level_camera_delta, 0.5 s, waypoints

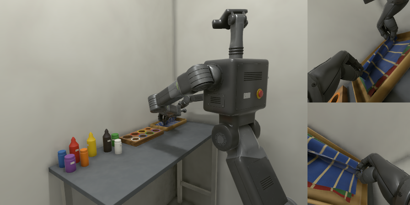R 176 396 1643, -14 98 12, -73 -18 66, 0, tips 15 46 121, 20 56 125, 3 54 124, -13 51 122, -28 54 109. L 71 382 1474, -26 85 45, 41 52 -75, 0, tips 13 -40 124, 23 -50 126, 4 -49 125, -12 -50 121, -27 -49 109. Base. Camera 448, 0 16 99, 100 3 0

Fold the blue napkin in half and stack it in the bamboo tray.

R512514492487500485500t502508497i500493497m500497499r500500500l500500500 L510512492501500500500t504482493i497511496m500503498r499500501l500499500 B500500500
